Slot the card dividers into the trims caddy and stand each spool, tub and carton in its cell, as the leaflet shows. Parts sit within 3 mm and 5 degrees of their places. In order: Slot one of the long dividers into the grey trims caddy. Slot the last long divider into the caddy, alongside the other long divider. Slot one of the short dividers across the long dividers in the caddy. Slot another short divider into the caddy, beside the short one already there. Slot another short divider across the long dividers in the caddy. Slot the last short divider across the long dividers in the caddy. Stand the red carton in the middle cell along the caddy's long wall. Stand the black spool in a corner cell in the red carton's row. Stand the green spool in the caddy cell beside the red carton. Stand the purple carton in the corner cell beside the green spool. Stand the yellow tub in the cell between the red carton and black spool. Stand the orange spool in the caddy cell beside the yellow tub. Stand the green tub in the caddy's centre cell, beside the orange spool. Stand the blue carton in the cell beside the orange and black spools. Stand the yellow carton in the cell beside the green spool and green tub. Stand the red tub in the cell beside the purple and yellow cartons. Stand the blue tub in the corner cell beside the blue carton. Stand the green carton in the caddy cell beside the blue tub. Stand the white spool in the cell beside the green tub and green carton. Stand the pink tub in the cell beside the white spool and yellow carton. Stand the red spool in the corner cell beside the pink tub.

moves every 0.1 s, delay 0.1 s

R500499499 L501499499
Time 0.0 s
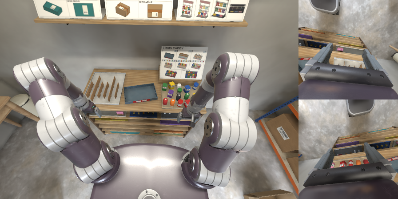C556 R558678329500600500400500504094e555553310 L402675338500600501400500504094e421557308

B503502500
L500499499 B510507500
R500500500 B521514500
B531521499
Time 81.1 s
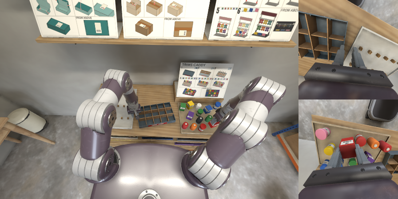C556 R613696335500600500405500469043e591576311 L469707354499600502402500482026e464584329

R453498519500501500500
R447498521500502500500
R445498522
R446498521500502501500
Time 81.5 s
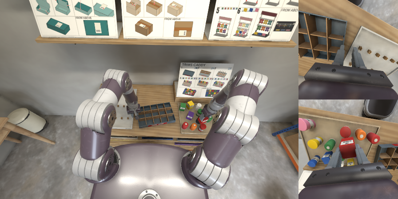C556 R593696344501600500404501471043e578574318 L469707354499600502402500481026e464584328

R446498521
R446498522501502501500
R446498522
R445498522501502501500
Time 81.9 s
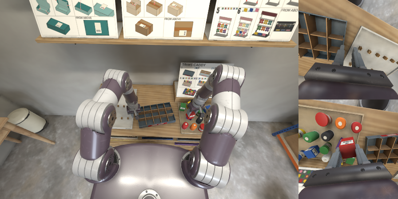C556 R571696353501600500404501474043e562574324 L469707354499600502402500481026e464584328

R445498522
R446498522500502501500
R446498522
R446498522500502501500
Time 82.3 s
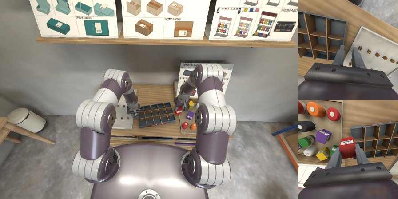C556 R549695363501600500403501476043e547577328 L469707354499600502402500481026e465584328

R446498522
R446498522501501501500
R446499522501502501500
R447498522
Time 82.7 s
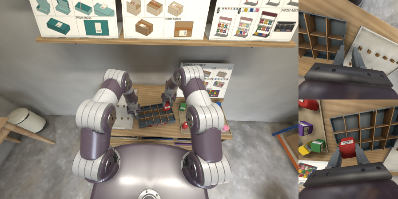C556 R527695372501600500402501479043e533582330 L469707354499600502402500481026e465584328

R452498520
R458498517500501501500
R470498512
R481499507501501501500
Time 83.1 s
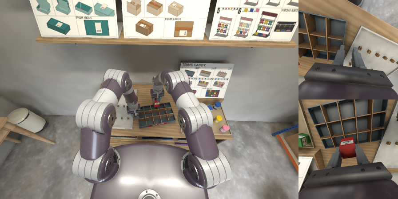C556 R510695380501600499402501480043e524589331 L469707354499600502402500481026e465584328

R492499503
hold
hold
hold
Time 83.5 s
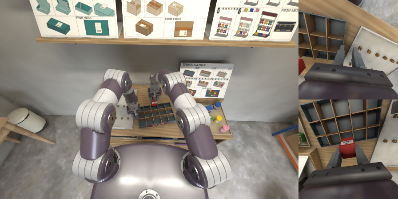C556 R508695381500600500402500481043e522590331 L469707354499600502402500481026e465584328

R500499499
hold
hold
R501499499
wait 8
L501499499
hold
hold
hold
R503503497
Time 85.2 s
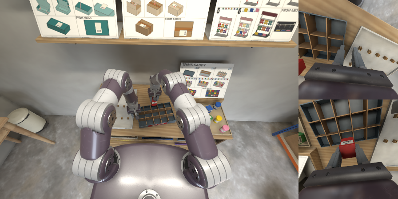C556 R508695381500600500402500481043e523590331 L469707354499600502402500481026e465584328

R504508495
R505514495501501500500
R503518496
R502524497
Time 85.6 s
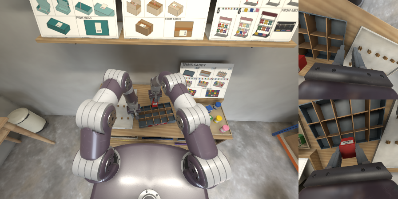C556 R509701380500600501402500482043e523593331 L469707354499600502402500481026e465584328

R501527499
R501527500
R500524500
R500518499
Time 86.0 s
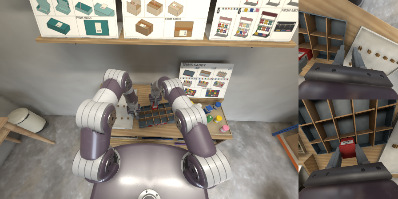C556 R509712379500600501402500482043e523603333 L469707354499600502402500481026e465584328

R500511499
R500504499
hold
hold
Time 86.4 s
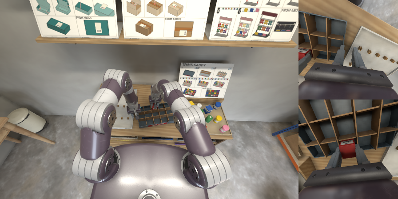C556 R509716379500600501402500482043e523606333 L469707354499600502402500481026e465584328

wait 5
R500502499
R499505499500500499500
R499506499
R500504499
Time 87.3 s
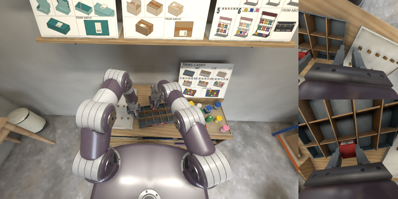C556 R509717380501600501402501482043e522609333 L469707354499600502402500481026e465584328

R501503498
R501501499500499500510
R500500499500499500506
hold
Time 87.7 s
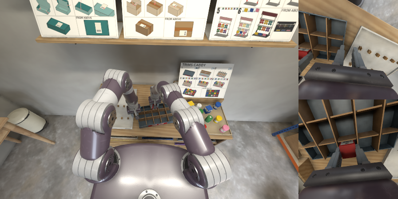C556 R509718380501600501402501481051e522610333 L469707354499600502402500481026e465584328

hold
hold
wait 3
R501498498
hold
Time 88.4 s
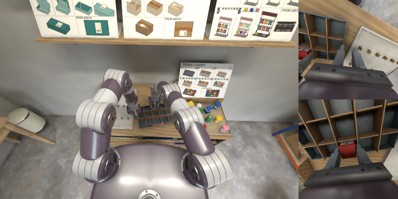C556 R509719379501600501402501481049e522610333 L469707354499600502402500481026e465584328

hold
hold
R501493499
R501486499
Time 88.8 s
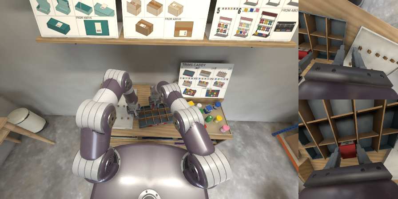C556 R509718379501600501402501481049e522609333 L469707354499600502402500481026e465584328

R501477499
R503472498500501500508 L501499499500500500531
R512477494 L506499499
R522486491 L513499498
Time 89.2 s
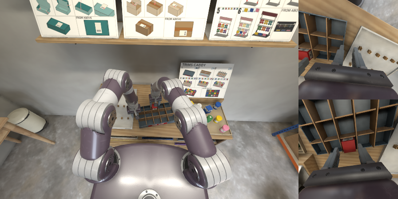C556 R511708379501600501402501482057e524599332 L470707354499600502402500481057e466584328

R535494487 L525498498
R546498484 L537498498
R553499482 L548497498
R555499481 L553497498
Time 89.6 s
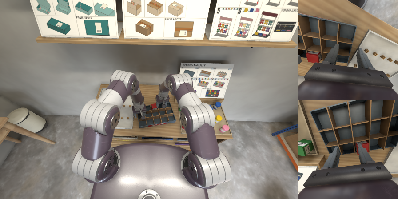C556 R528707373500600501402501482057e534591332 L484706353499600502402500481057e476585326

R555499480 L556497497499500499500
R555499480 L556497497
R555499480 L555498497
R555499480 L555498498
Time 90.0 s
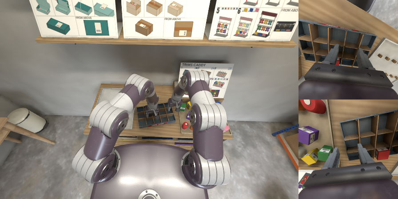C556 R551707365500600501402500482057e549587331 L507706353499600501402499481057e489588322

R555499480499500499500 L556497498
R554499480 L555497498
R549499482 L550498498499500499500
R542499485 L542498498
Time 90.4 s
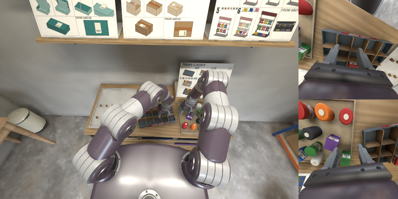C556 R573707357500600501402500482057e564585328 L530705352499600500402499481057e500594318

R530499489 L530498499
R519499492 L518498499
R508498496 L507499499
Re505500504
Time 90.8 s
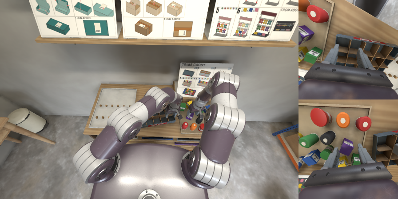C556 R582706354500600500402500481057e570585326 L539704352500600500402500481057e504598316

L499499499
hold
hold
hold
hold
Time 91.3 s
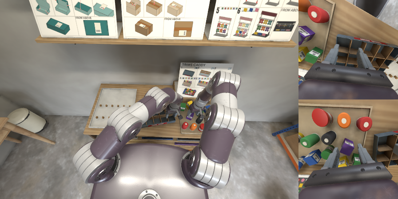C556 R582706354501600500402501482057e570585326 L539704352500600500402500481057e504598316

hold
R498499499 L498499500
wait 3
B500497500
B500489500
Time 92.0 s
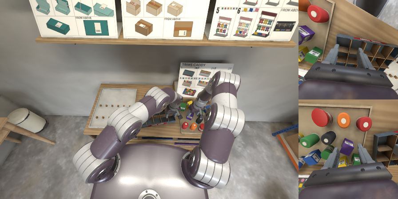C556 R582706354501600500402501482057e571585326 L539704352500600500402500481057e504598316

B500478501
B500466501
B500455501
B500447502
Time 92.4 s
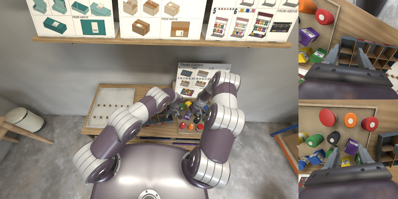C556 R583706354501600500402501482057e575585326 L540704352501600500402501481057e509598316

B500442502
B500440502
B501439502
B501443501
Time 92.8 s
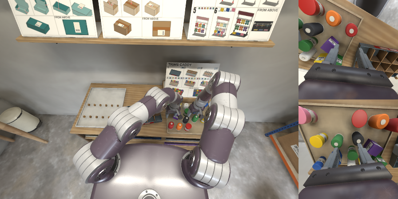C556 R582707354501600500402501482057e573585326 L539704352500600500402500481057e507598316

B500448501
L497499499 B500456501
B500466501
B500478501
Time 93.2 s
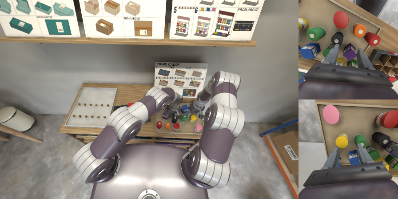C556 R581707354500600500402500482057e570585326 L538705352500600500402500481057e503598316

B500490501
hold
hold
hold
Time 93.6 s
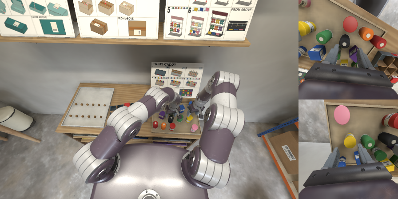C556 R581706354501600500402501481057e570585326 L538704352500600500402500481057e503598316

hold
hold
hold
hold
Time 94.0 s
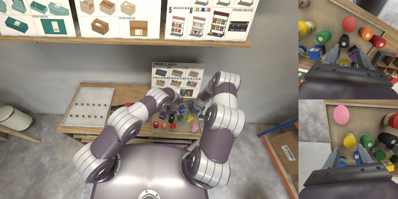C556 R582707354500600500402500482057e570585326 L539705352500600500402500481057e504598316

hold
hold
hold
R500499499
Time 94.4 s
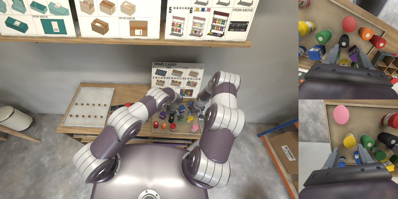C556 R582706354501600500402501482057e571585326 L539704352500600500402500481057e504598316

hold
hold
hold
hold
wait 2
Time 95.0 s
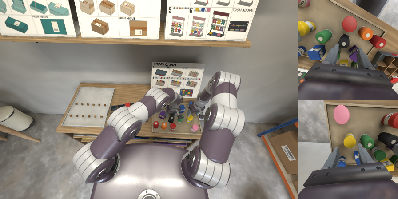C556 R582706354501600500402501482057e570585326 L539704352500600500402500481057e504598316

L502503499
L505507499500501500500
L508512499
L509515500
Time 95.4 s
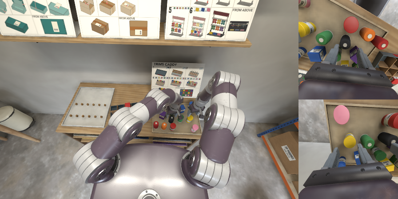C556 R582706354501600500402501482057e570585326 L541707352500600500402500482057e505602316

L506518499
L502518499
L499516499
L499511499
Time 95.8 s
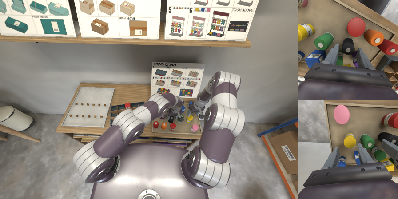C556 R582706354501600500402501482057e570585326 L543715352500600500402500482057e506611316

L499505499
hold
hold
L499499499500501500473
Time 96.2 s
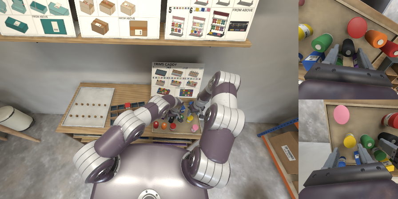C556 R582706354501600500402501482057e570585326 L543717352500600500402500482057e506612316

hold
L499500500
hold
hold
